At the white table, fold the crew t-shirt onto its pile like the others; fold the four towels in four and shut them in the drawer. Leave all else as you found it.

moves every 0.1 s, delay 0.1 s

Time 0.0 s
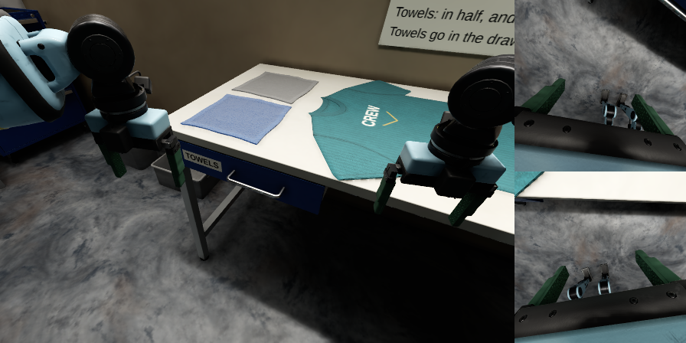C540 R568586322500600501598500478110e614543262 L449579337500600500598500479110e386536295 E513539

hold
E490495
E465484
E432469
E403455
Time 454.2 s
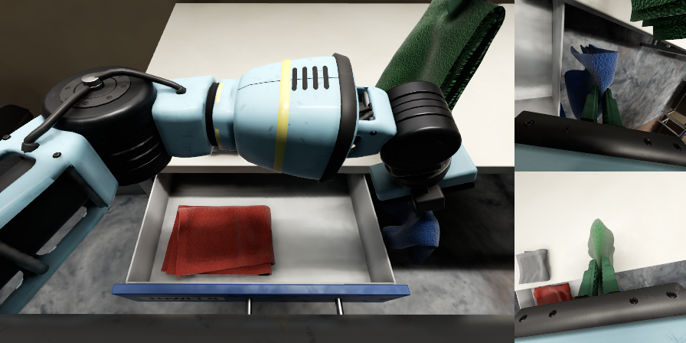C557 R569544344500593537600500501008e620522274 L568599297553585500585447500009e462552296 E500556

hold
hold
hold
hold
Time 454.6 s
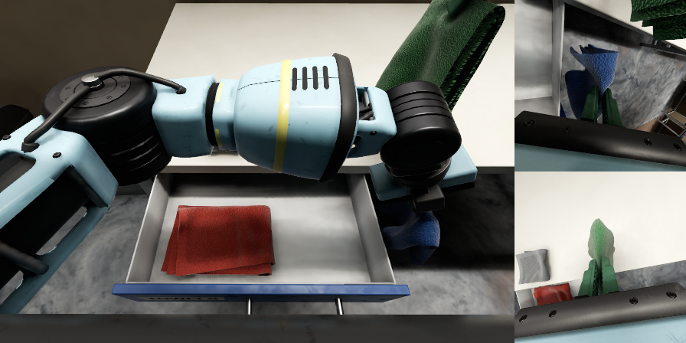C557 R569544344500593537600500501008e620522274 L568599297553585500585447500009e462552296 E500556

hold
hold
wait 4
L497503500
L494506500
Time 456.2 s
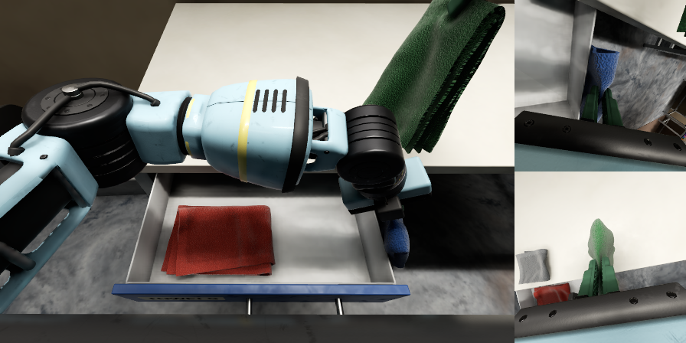C557 R569544344500593537600500501008e620522274 L559607297553585500585447500009e453557298 E500556

L483506500e483500503
L483506500
L483507500
L482506501
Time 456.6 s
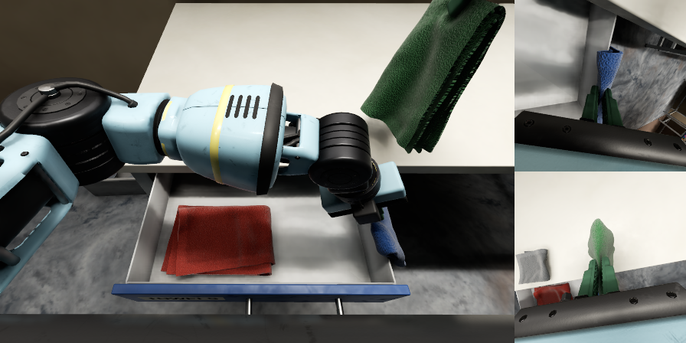C557 R569544344500593537600500501008e620522274 L551610297553585500585447500009e446558299 E500556

L482506500
L482506500
L483506500
L484506500
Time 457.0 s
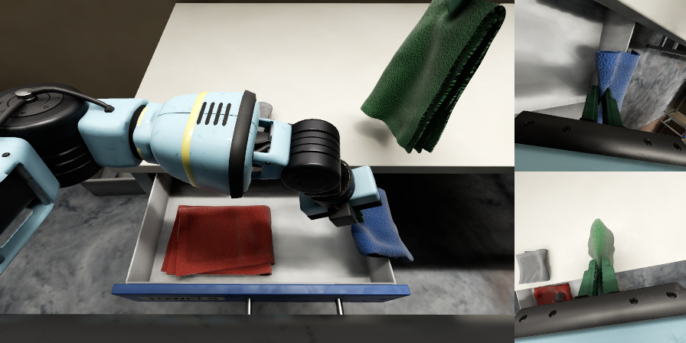C557 R569544344500593537600500501008e620522274 L543612297553585500585447500009e439559299 E500556

L484507500e485499500
L485507500e485500499
L485506500e485504498
L486507500e486504498
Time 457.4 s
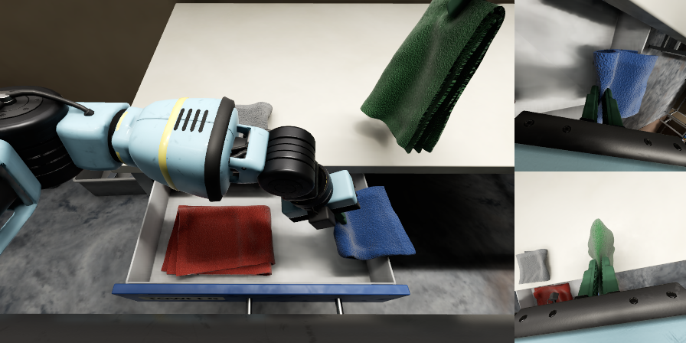C557 R569544344500593537600500501008e620522274 L537616297553585500585447500009e432560299 E500556

L486508500e487504498
L487509500e487504498
L487512500
L487513500499500500500
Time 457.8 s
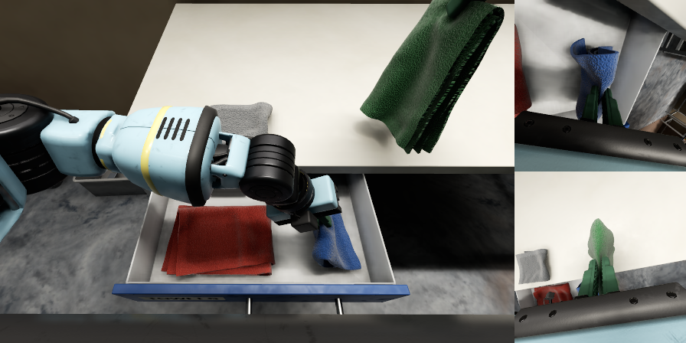C557 R569544344500593537600500501008e620522274 L531619297553585500585447500009e426562298 E500556

L487515500500500501500
L488516500500500502500
L490514500500500502500
L493510500
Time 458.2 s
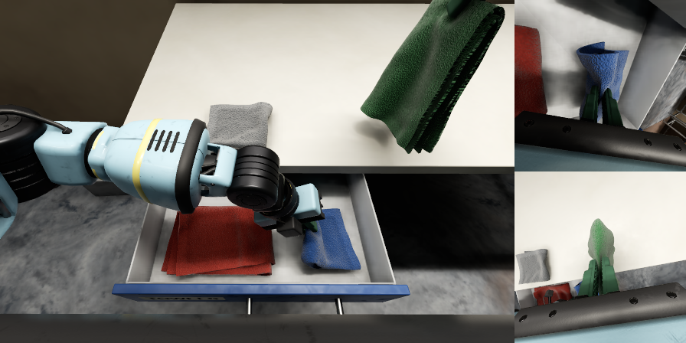C557 R569544344500593537600500501008e620522274 L525626297551586500586449500009e422565297 E500556

L496506500
hold
hold
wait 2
L498503500500500501500
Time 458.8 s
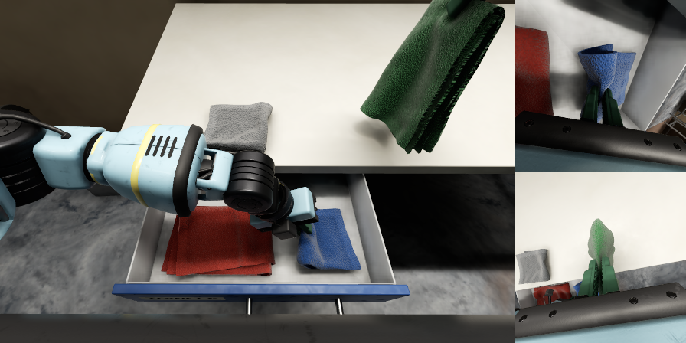C557 R569544344500593537600500501008e620522274 L524628297550586500586450500009e420567296 E500556

L495507500500500502500
L493511500500500503500
L492513500500500503500e500500500
L493512500500500503500
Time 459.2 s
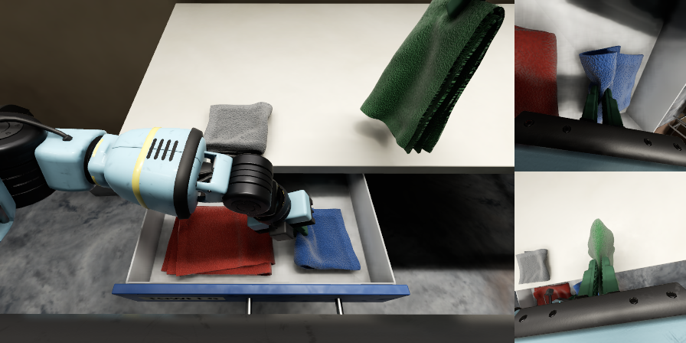C557 R569544344500593537600500501008e620522274 L522631297547588500588453500009e420567296 E500556

L496510500500500504500
L499509500500500505500
L502507500500500505500
L504505500500500505500
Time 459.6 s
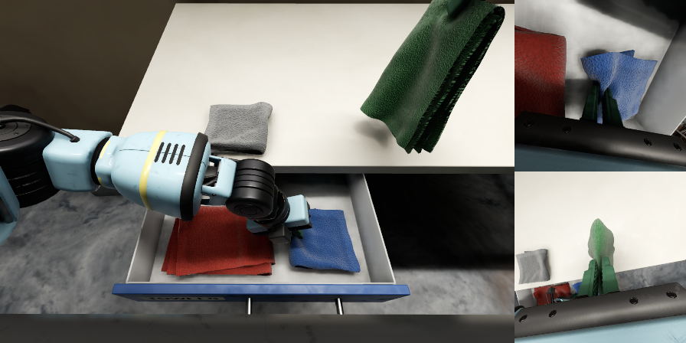C557 R569544344500593537600500501008e620522274 L520636297542591500591458500008e422567296 E500556

L503504500500500505505
L502502500500500504500
L500500500500500503512
L500498500500500502500
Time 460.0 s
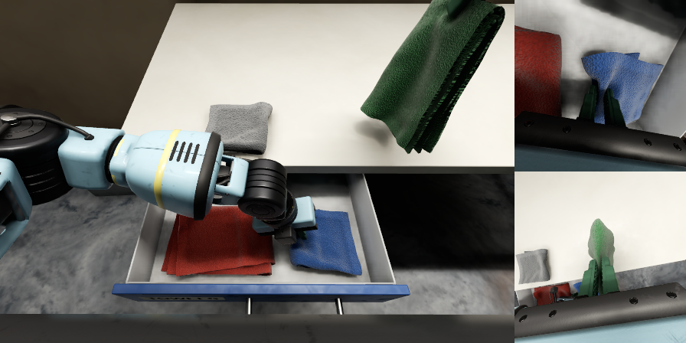C557 R569544344500593537600500501008e620522274 L521637297537593500593463500020e426567297 E500556

L500497500500500502510
hold
L500498500
hold
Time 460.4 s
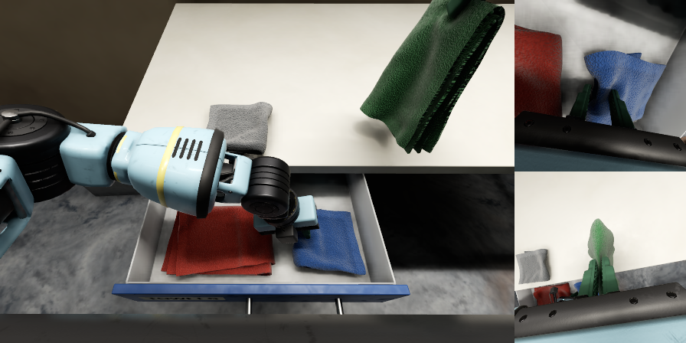C557 R569544344500593537600500501008e620522274 L521636297535594500594465500030e428566298 E500556

hold
L501500500500500501500
hold
hold
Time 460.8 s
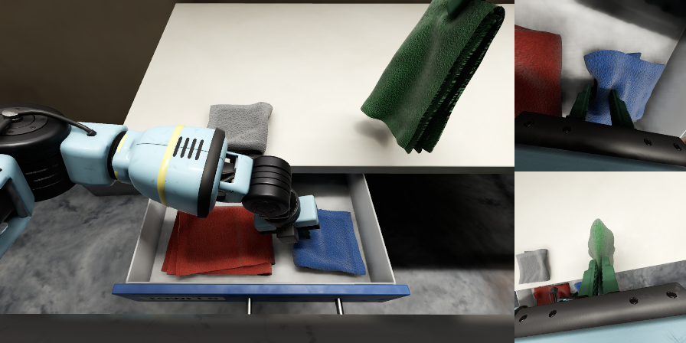C557 R569544344500593537600500501008e620522274 L522635297534594500594466500030e428565298 E500556

L498493500
L496486500500500501503
L495481501500500503500
L495477500500500504503
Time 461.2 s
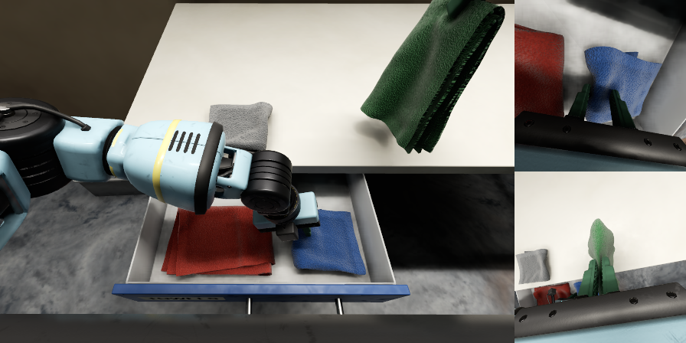C557 R569544344500593537600500501008e620522274 L520631297533594500594467500033e427564298 E500556

L494475500500500504500e499479504
L493474500500500503503e498478503
L490473500500500503500
L487473500500500504503
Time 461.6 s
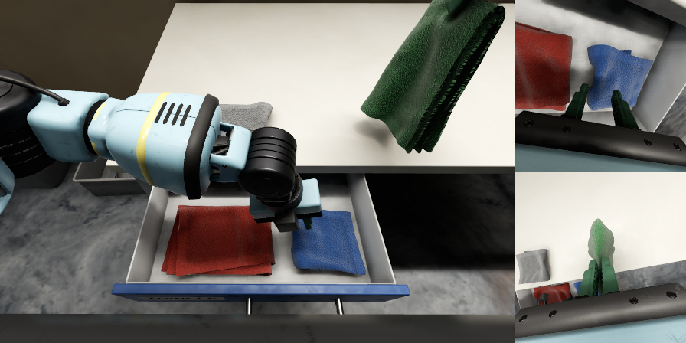C557 R569544344500593537600500501008e620522274 L518620297528596500596472500039e427555299 E500556

L483472500500500504500
L481470500500500504500
L477469499500500504500
L474469498500500504505e480476496
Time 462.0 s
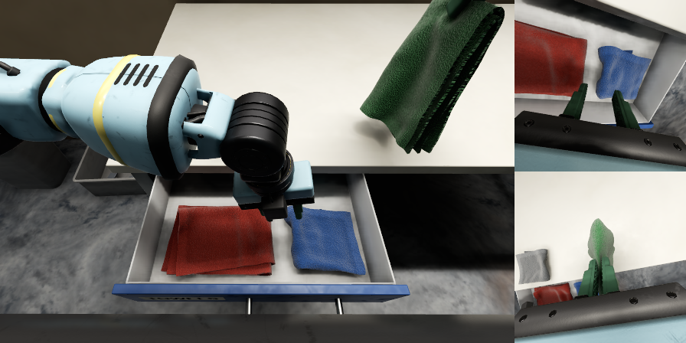C557 R569544344500593537600500501008e620522274 L510608297522597500597478500042e422547299 E500556

L471469499500500504500e477476494
L469470499500500504503e476478492
L468472499500500504500
L467475498499500504500
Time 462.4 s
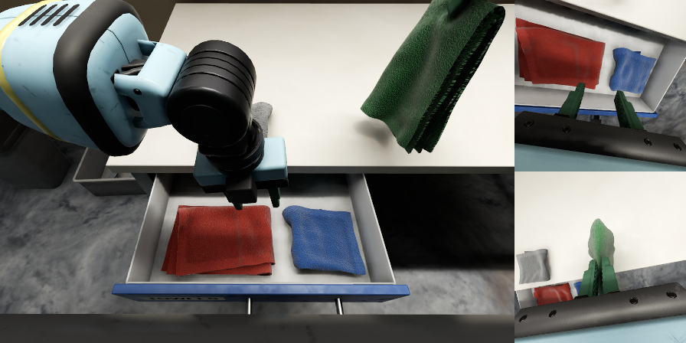C557 R569544344500593537600500501008e620522274 L497594296517599501599483500050e412537297 E500556

L465477498500500503500
L462478499501500503500
L458479498501500504500
L455480498502500504500e464489477
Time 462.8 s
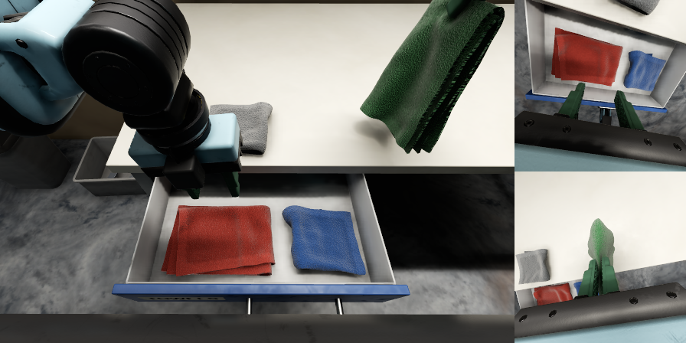C557 R569544344500593537600500501008e620522274 L481584295513599501599487500050e399532291 E500556

L452482497502500503500e462491472
L451483497503500503500e460493468
L450484497503500503500
L450484497503500503500
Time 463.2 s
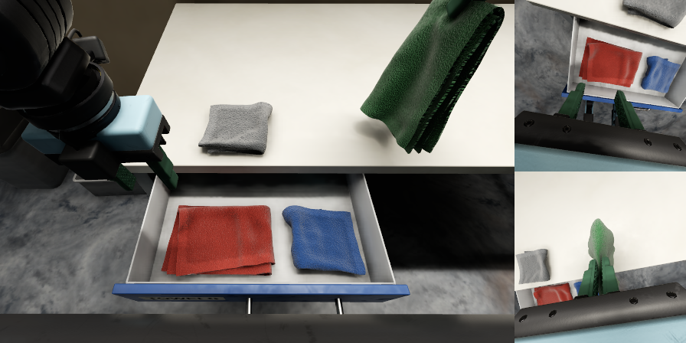C557 R569544344500593537600500501008e620522274 L460576294508600506600492499050e382528279 E500556

L450485497503499503500
L450485498504499503500
L450486497504500503500
L450486497504500503500
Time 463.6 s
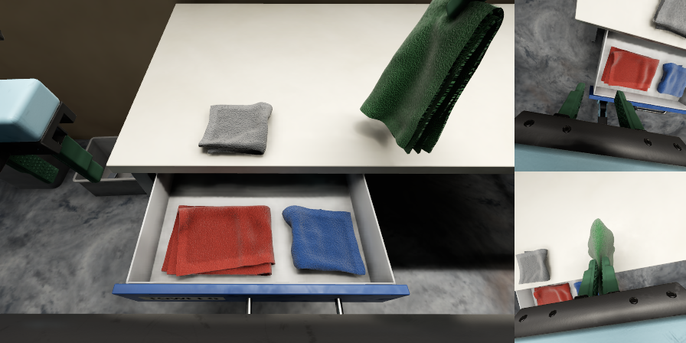C557 R569544344500593537600500501008e620522274 L438570293504599511600496500050e367530261 E500556

L454488497503500503500
L458489498503500502500
L467491499503500502500
L475493499
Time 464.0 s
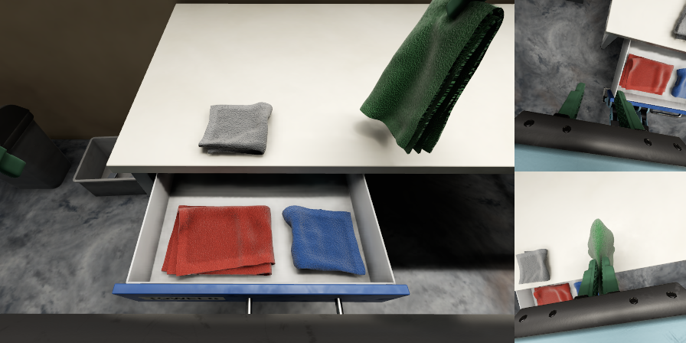C557 R569544344500593537600500501008e620522274 L419565291501599516600499500050e358534244 E500556

L486496499501499501500
hold
hold
hold
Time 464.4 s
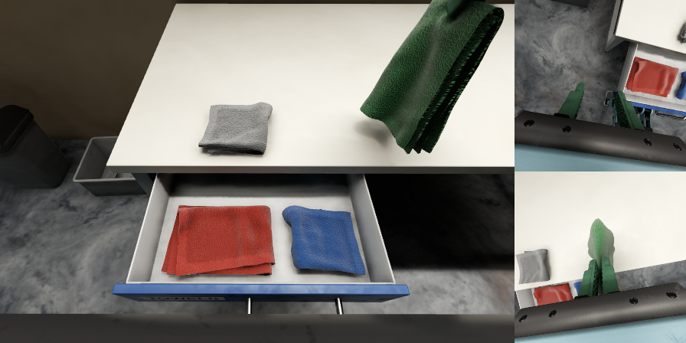C557 R569544344500593537600500501008e620522274 L414563291500598517600500500050e356536238 E500556

hold
hold
B500504500
B499511500
B498518499
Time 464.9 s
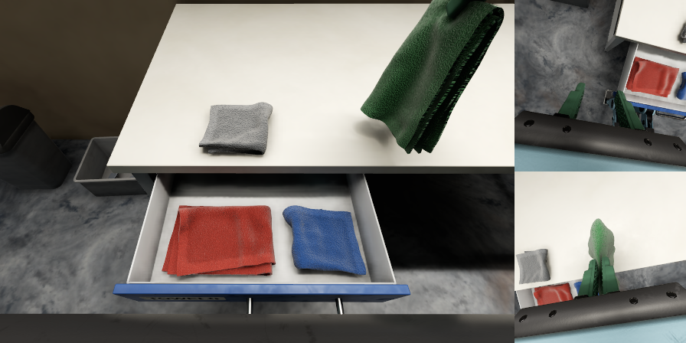C557 R569544344499593537600500501008e619522274 L414563291500598517600500500050e356536238 E500556

L497501500 B497525499
B496530499
B496532499
B496532498
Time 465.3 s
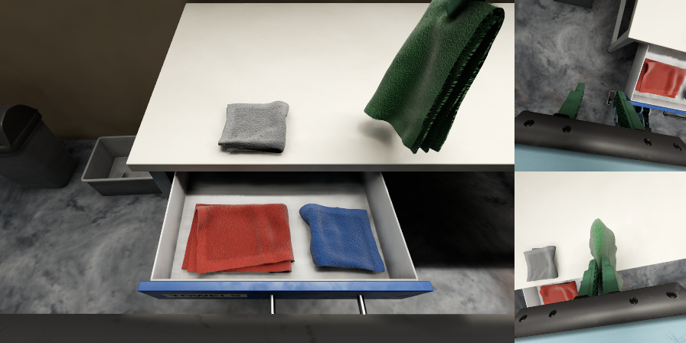C557 R569544344500593537600500501008e621522274 L414563291500598517600500500050e358536238 E500556

B496531498
B497528499
B497522500
B498515500
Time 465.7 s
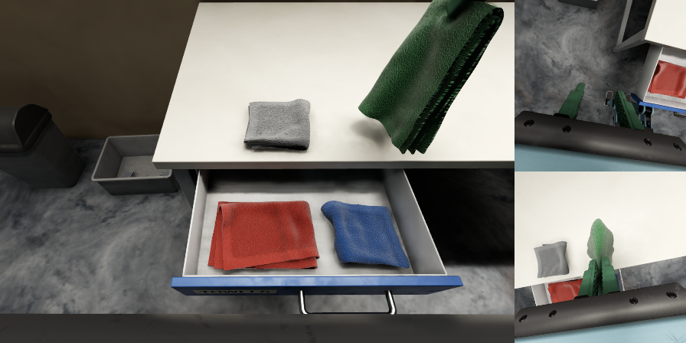C557 R569544344500593537600500501008e621522274 L414563291500598517600500500050e358536238 E500556

B499507499
hold
hold
hold
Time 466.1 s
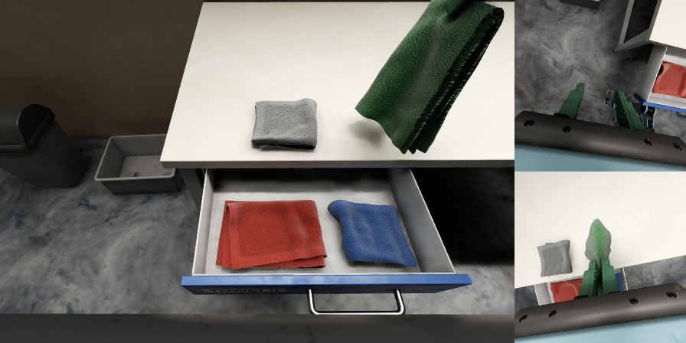C557 R569544344500593537600500501008e620522274 L414563291500598517600500500050e356536238 E500556

hold
hold
hold
hold
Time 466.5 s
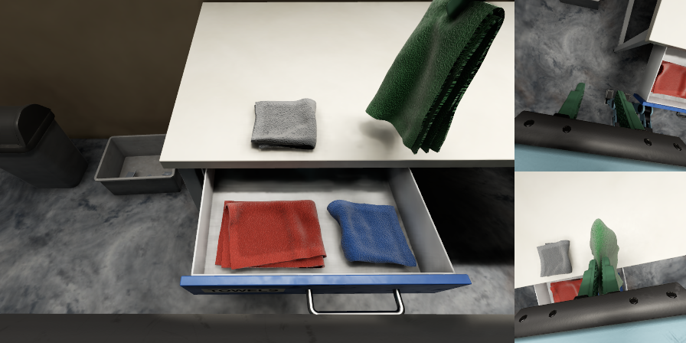C557 R569544344500593537600500501008e620522274 L414563291500598517600500500050e356536238 E500556

hold
hold
hold
hold
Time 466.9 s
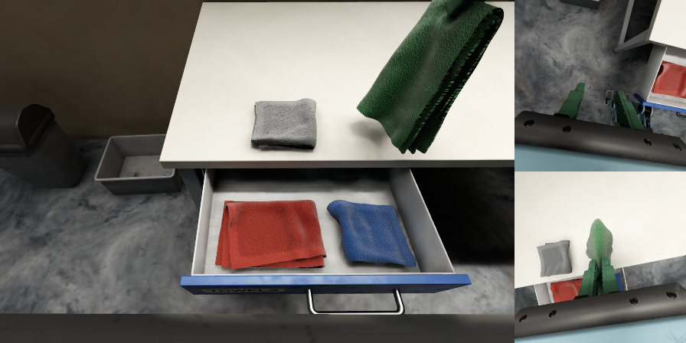C557 R569544344500593537600500501008e620522274 L414563291500598517600500500050e356536238 E500556

hold
hold
hold
hold
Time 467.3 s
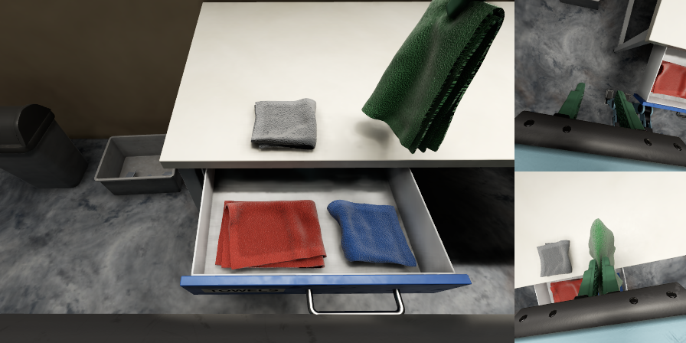C557 R569544344500593537600500501008e620522274 L414563291500598517600500500050e356536238 E500556

hold
hold
hold
hold
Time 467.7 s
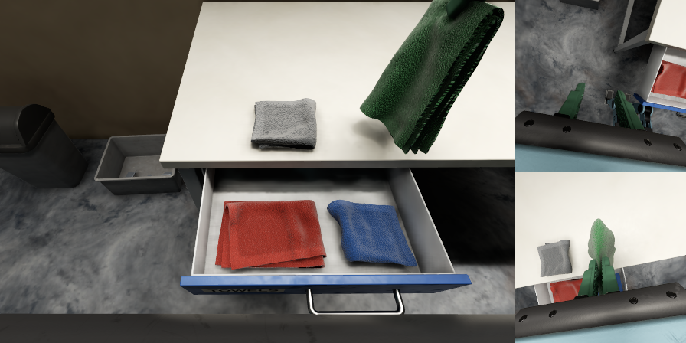C557 R569544344500593537600500501008e620522274 L414563291500598517600500500050e356536238 E500556

hold
hold
hold
hold
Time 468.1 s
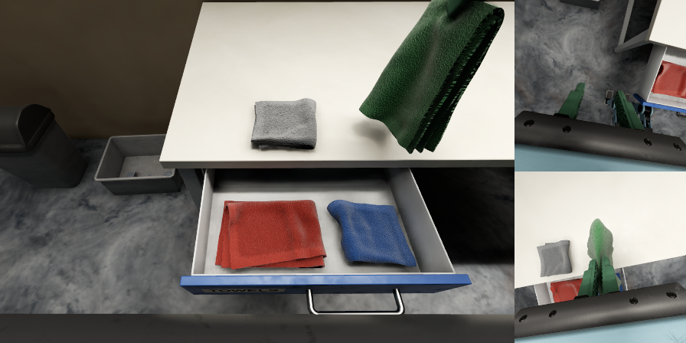C557 R569544344500593537600500501008e620522274 L414563291500598517600500500050e356536238 E500556

hold
hold
hold
hold
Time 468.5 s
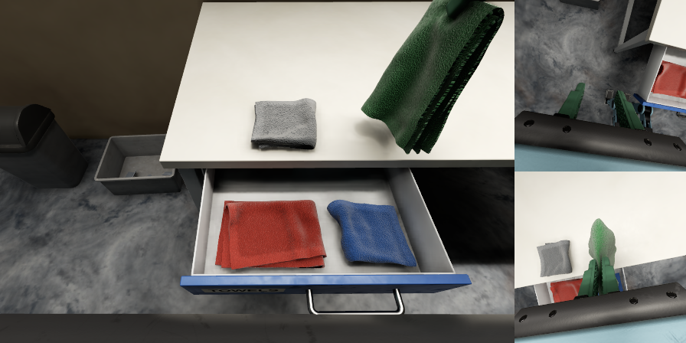C557 R569544344500593537600500501008e620522274 L414563291500598517600500500050e356536238 E500556

hold
hold
hold
hold
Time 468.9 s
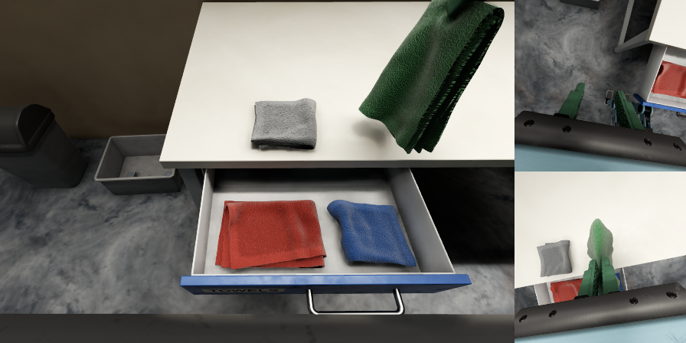C557 R569544344500593537600500501008e620522274 L414563291500598517600500500050e356536238 E500556

hold
hold
hold
hold
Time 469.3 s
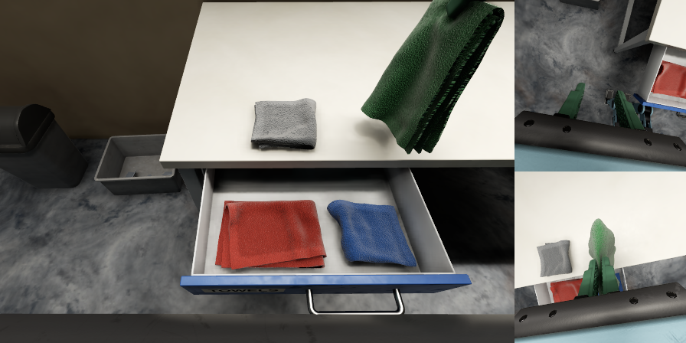C557 R569544344500593537600500501008e620522274 L414563291500598517600500500050e356536238 E500556

hold
hold
hold
hold
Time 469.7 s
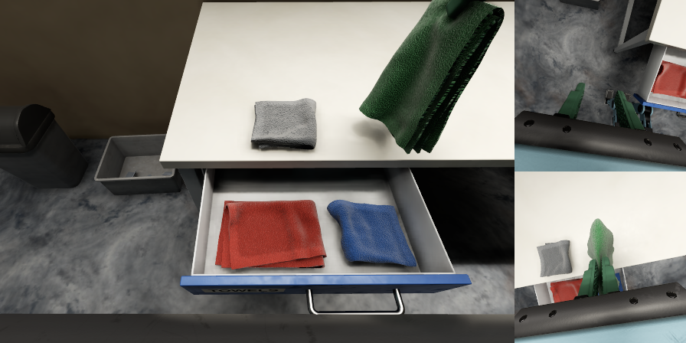C557 R569544344500593537600500501008e620522274 L414563291500598517600500500050e356536238 E500556

hold
hold
hold
hold
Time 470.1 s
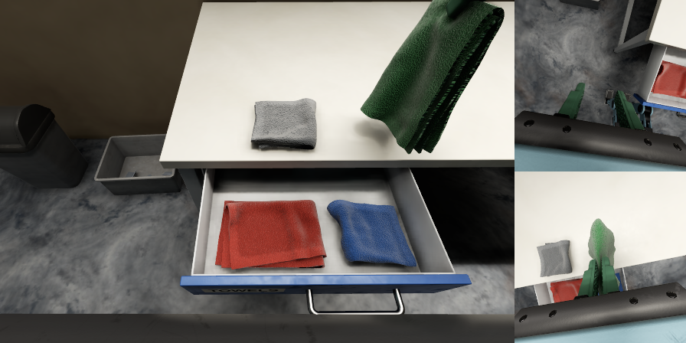C557 R569544344500593537600500501008e620522274 L414563291500598517600500500050e356536238 E500556

hold
hold
hold
hold
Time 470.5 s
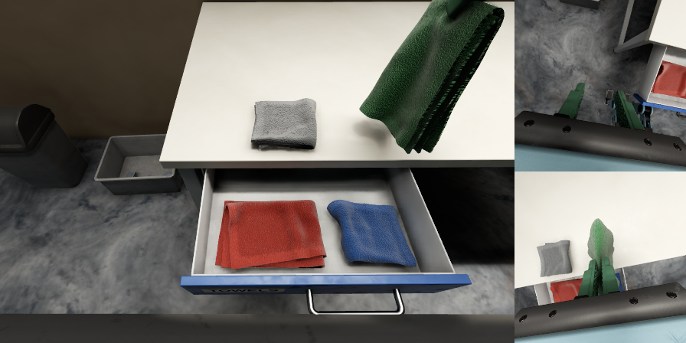C557 R569544344500593537600500501008e620522274 L414563291500598517600500500050e356536238 E500556

hold
hold
hold
hold
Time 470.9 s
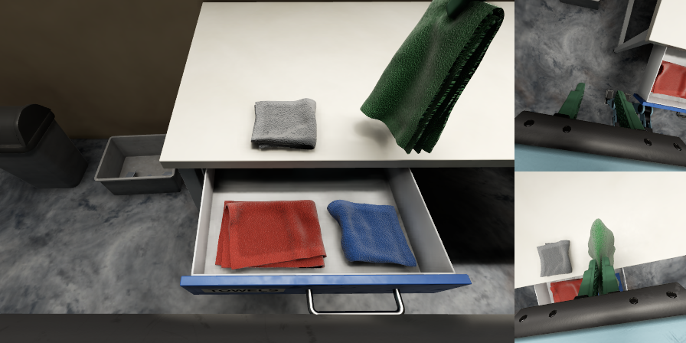C557 R569544344500593537600500501008e620522274 L414563291500598517600500500050e356536238 E500556

R493500493
R485500485500500501500
R478499478
R474499474500500502500
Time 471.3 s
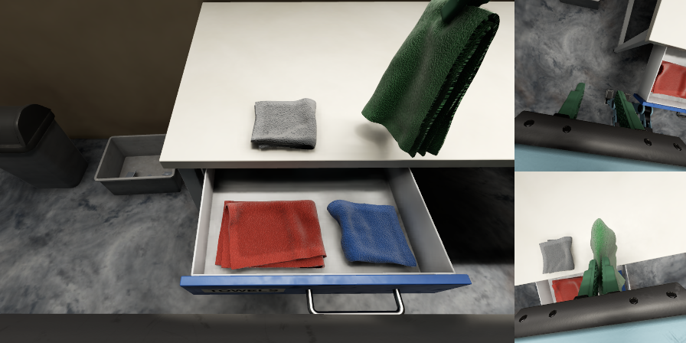C557 R565544340499593538600501501008e620522274 L414563291500598517600500500050e356536238 E500556

R470500470
R468500469499499502500
R465499469499499502500e491489504
R463499469500500502500
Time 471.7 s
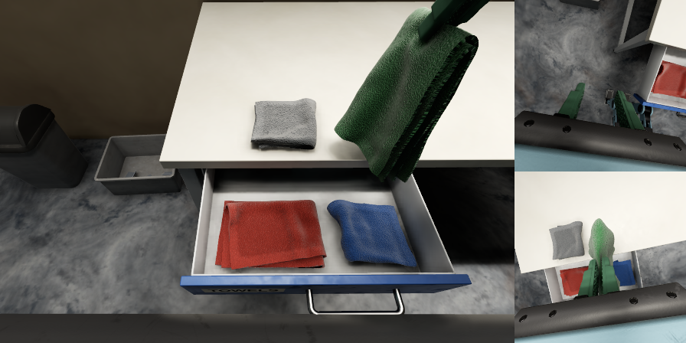C557 R551544327497593537600503501008e618520274 L414563291500598517600500500050e356536238 E500556

R462500472500500503500
R462501475499499503500
R459503478499499503500
R457504481500499504500
